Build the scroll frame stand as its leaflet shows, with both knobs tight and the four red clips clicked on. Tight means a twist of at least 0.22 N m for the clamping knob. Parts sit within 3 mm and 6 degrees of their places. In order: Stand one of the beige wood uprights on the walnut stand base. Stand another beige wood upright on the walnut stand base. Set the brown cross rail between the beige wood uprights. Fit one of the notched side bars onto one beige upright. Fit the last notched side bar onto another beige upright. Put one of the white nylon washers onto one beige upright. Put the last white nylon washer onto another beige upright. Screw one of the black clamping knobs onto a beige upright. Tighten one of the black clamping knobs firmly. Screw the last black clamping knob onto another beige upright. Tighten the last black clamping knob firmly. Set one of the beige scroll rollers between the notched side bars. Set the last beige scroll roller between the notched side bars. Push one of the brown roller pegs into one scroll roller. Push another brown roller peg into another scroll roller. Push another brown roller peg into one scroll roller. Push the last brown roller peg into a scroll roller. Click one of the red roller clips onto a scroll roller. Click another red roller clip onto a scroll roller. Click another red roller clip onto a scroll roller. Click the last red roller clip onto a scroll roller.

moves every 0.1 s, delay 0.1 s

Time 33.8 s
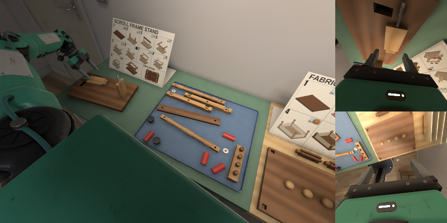C553 R625567262499600500580501440110e649533174 L395640421548587487527500596070e386559343 E537553

hold
L499505499e507501508
L499511500500501500500
L499515501
L499517500
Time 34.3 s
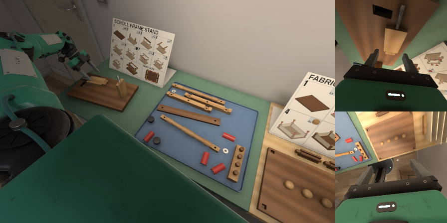C553 R625567262499600500580501440110e649533174 L395643422548587486527500596070e388560345 E537553

L499516499
L500514498
L500510498
L501506499
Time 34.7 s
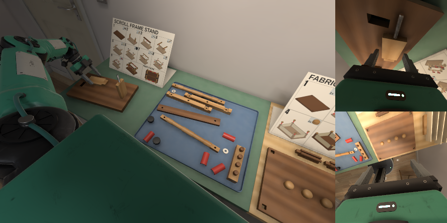C553 R625567262499600500580501440110e649533174 L395650422548587486528500596070e392564347 E537553

L500502499
L500500498
hold
hold
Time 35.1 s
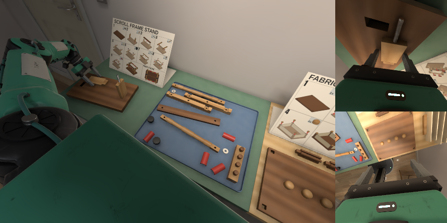C553 R625567262499600500580501440110e649533174 L395653422548587486528500596070e393566348 E537553

L500498499500500499460
L500498499500500499460
L501499499500500500460
L501499499500500500490
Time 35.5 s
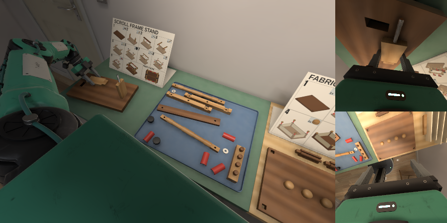C553 R625567262499600500580501440110e649533174 L395652422548586486528500596055e394566348 E537553

L501499498500500500490
L501499498500500500490
hold
L500499499
hold
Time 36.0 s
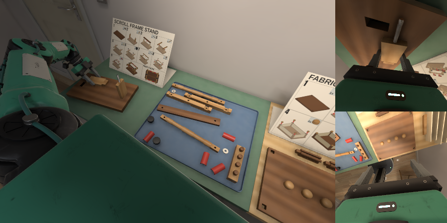C553 R625567262499600500580501440110e649533174 L395652422549586486528500596055e394566348 E537553

hold
hold
L500488498500500501500
L500478498501500503500
L497476498503500510500
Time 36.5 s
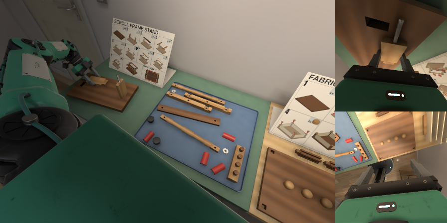C553 R625567262499600500580501440110e649533174 L395651422548587486528500596055e393565348 E537553

L495479498505501519500
L493482499508502525500
L492484500509502527500
L488486499509501528500
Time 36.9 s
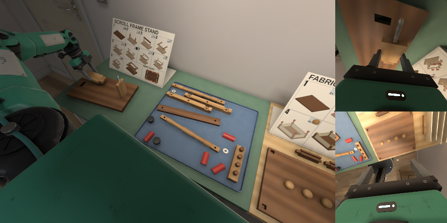C553 R625567262499600500580501440110e649533174 L393642422524597492529500596055e381556339 E537553

L485486497509501529500
L482487495509501529500
L481486493509502529500
L480486493510502529500
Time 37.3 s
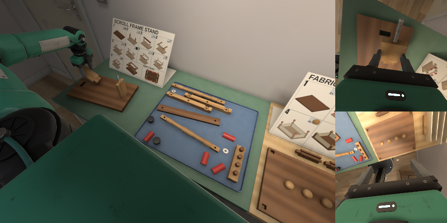C553 R625567262499600500580501440110e649533174 L387637421482598506530500595055e375555331 E537553

L480486494510501529500
L482487494509501529500
L484489494509501528500
L488495496508501525500
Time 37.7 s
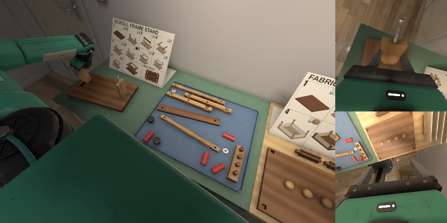C553 R625567262499600500580501440110e649533174 L378632419443580520532499595055e372555328 E537553

L491502497507501521500
L495506498506501516500
L497506499504501512500
L500503499502500507500
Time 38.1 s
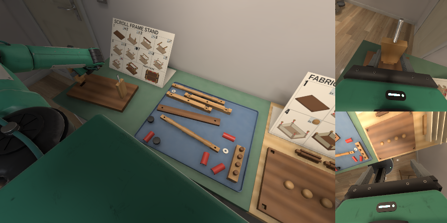C553 R625567262499600500580501440110e649533174 L374632418422556529534499594055e375556332 E537553

L500500498501500502500
hold
hold
L500503499
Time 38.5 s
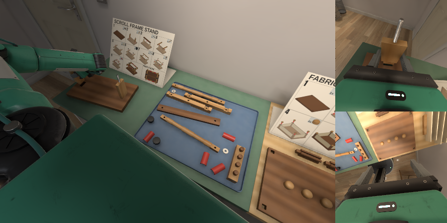C553 R625567262499600500580501440110e649533174 L374634418419550530534499594055e377556334 E537553

L500508499
L500509498
L500507498
L500505498
